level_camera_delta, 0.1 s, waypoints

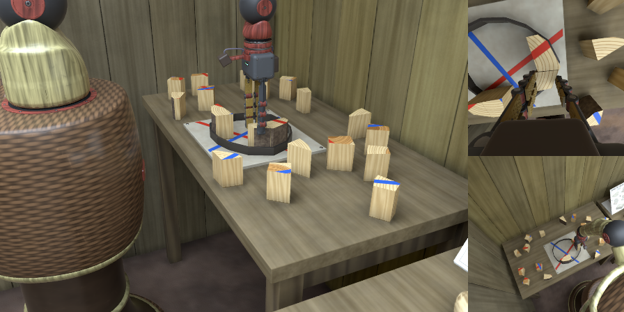R 52 408 1004, 1 100 1, 29 0 -96, 38. Base. Camera 497, -1 44 90, 100 1 0

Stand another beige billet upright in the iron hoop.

R500501500499500500506 B501500500
